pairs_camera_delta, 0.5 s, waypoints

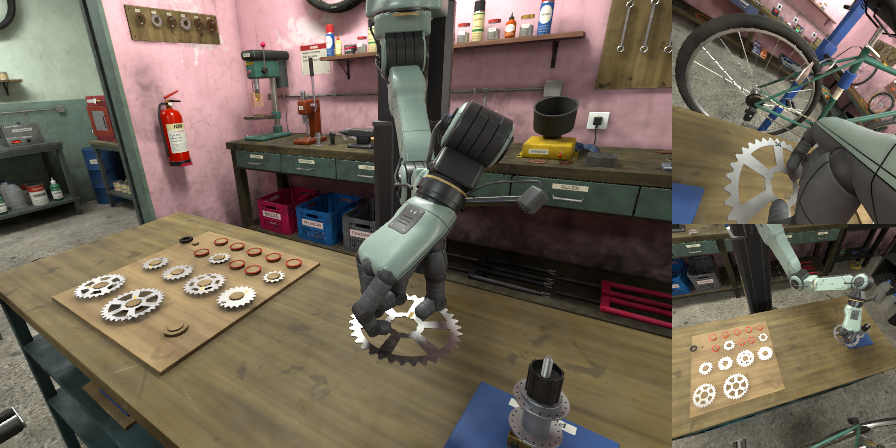R 86 133 474, 3 93 36, -88 20 -43, 25, tips 22 26 129, 22 87 130, 8 52 83, -13 49 73. Base. Camera 450, -5 -93 -37

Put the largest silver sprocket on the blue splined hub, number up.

position x=+147 y=+4 z=-74 rotation rx=+0.2 ry=+6.4 rz=+1.9 grip=-15 thumb thumb_x=+0 thumb_y=+3 thumb_z=-1 index index_x=+0 index_y=-3 index_z=-1 middle middle_x=+0 middle_y=+0 middle_z=+0 ring ring_x=+0 ring_y=+0 ring_z=+0 | base forward=+0 left=+0 turn_left=+0.0
